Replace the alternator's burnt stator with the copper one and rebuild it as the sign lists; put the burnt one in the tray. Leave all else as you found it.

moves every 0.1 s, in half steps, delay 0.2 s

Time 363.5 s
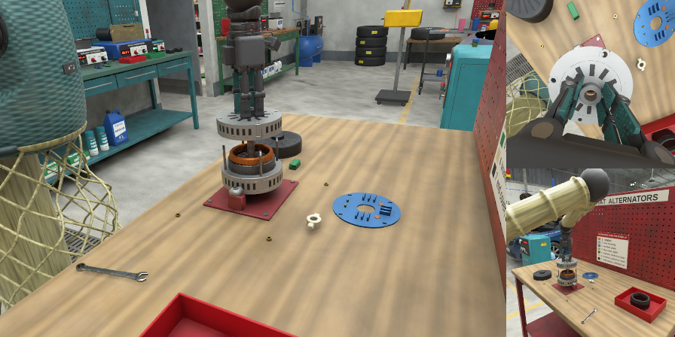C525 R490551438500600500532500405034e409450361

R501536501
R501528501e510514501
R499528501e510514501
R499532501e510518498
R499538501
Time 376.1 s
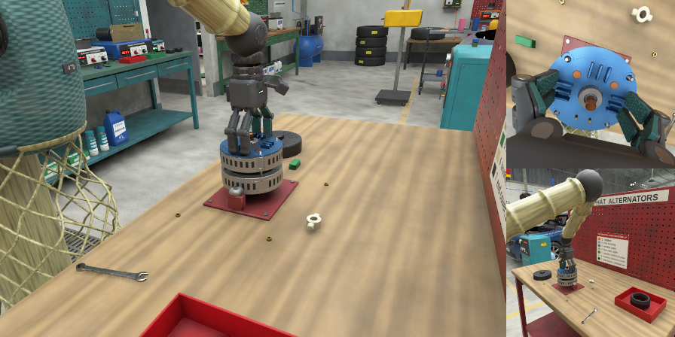C525 R491571438500600500456500410107e416449369

R500492500
R499474501
R501452501500498500500
R506430503500496500500e479478493
R517430505500488500500e486484497
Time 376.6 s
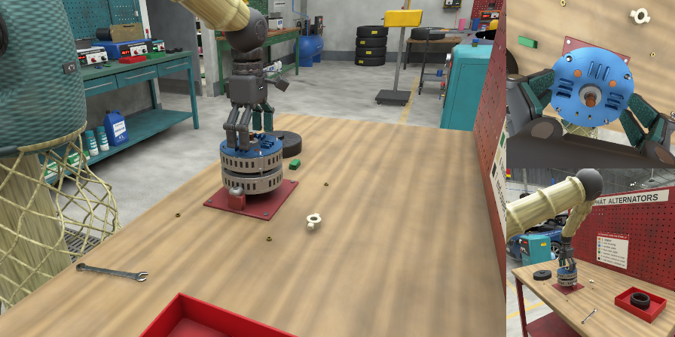C525 R491568438500600500456500410112e416448369

R537456508500476500500e507498510
R553482512499468501460e527514518
R560500516499464501460e537526522
R561504514500462500460e539528523
R560504513500462500460e537530522
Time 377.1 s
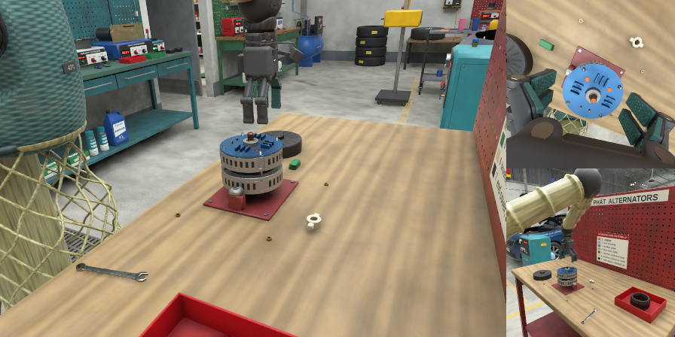C525 R502556441500600500478500402092e417448371

R558506515500464500460
R560510516501462499467
R561512514500462497500
R560512513499462499500e537536528
R557518513499464499500
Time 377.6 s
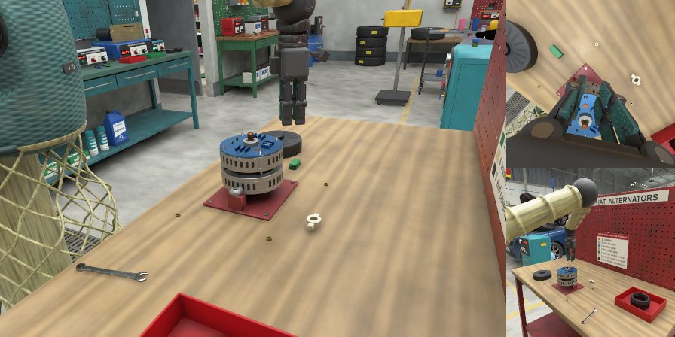C525 R518558444500600501514501401024e428456379

R558528515501464499500
R558542515501464499500
R554566513499466499500
R545588510499470499500e540570530
R534600508500476497500e534574522
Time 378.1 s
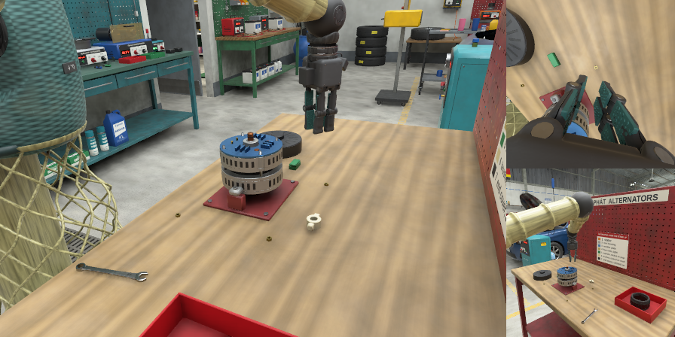C525 R532566447499600501543501410024e436465386

R523592505500486497500e526560519
R511570503500494497500
R501542501
R499520501
R500504500500500500500
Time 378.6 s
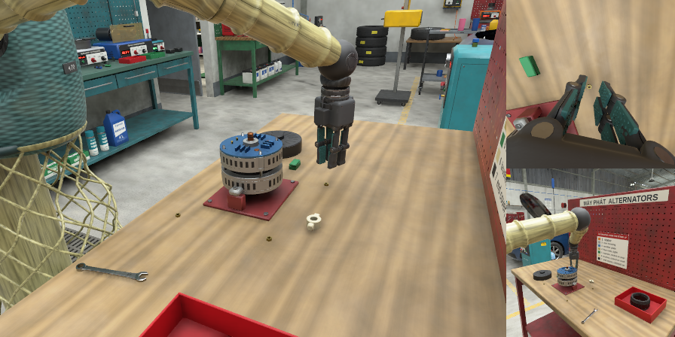C525 R539589449500600500557500418024e445482393

hold
hold
hold
hold
hold
hold
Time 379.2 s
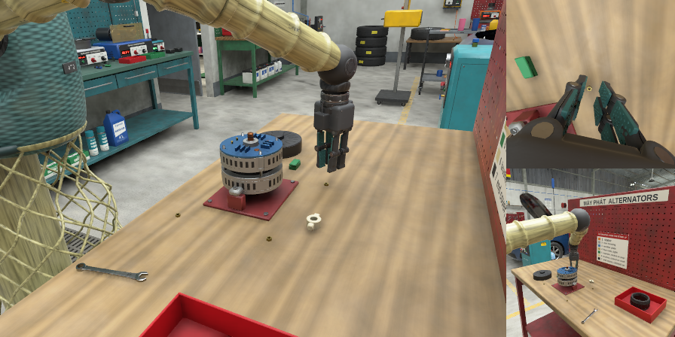C525 R539590449500600500557500418024e445482393

hold
R500518500499498499494
R500536500
R500548500
R500546500e504528501
R497536500e506528500
R499522499
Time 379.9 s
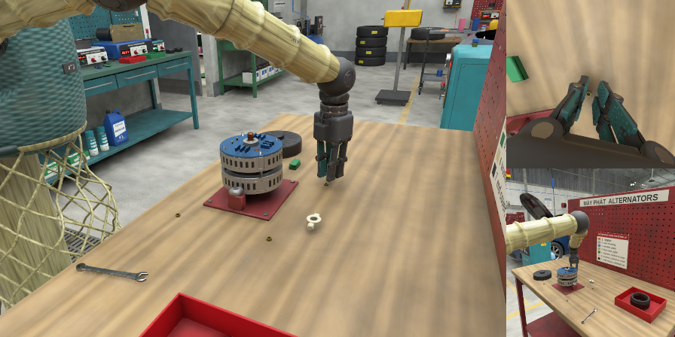C525 R539598449500600500557500418018e446485394

R500510500500500500500
R500506500
hold
hold
R500506500500500500488
hold
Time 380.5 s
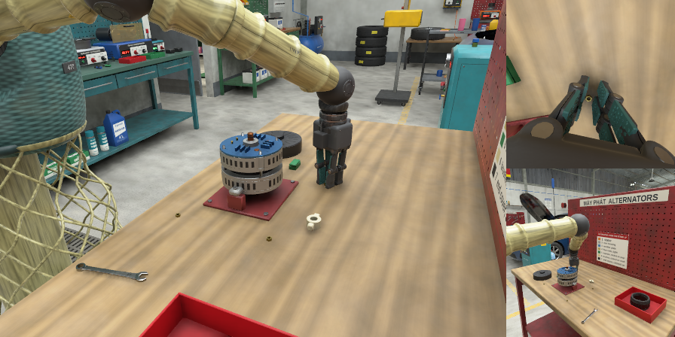C525 R539601449500600500557500418018e447489394

hold
hold
hold
hold
R500484500499500499504
R499462499
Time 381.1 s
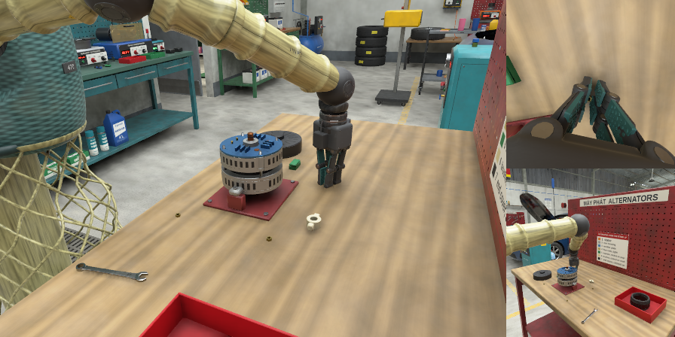C525 R539601449500600500558500418009e447489394

R490430499500494500500
R476412499501490501500e477450472
R463404498500484500500e470446462
R450408497499476501500e462442458
R443412498500472503500e460442458
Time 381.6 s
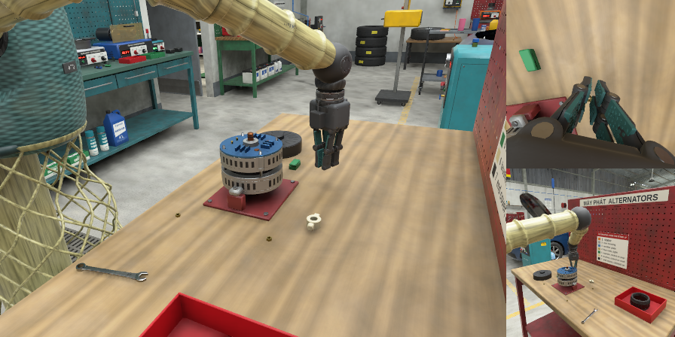C525 R535584448501600500563499423009e442478388

R439414497500472503500e455448454
R432424496500468503500
R428438494500466503500
R429456496499466501500
R435472496499468501500e461484460
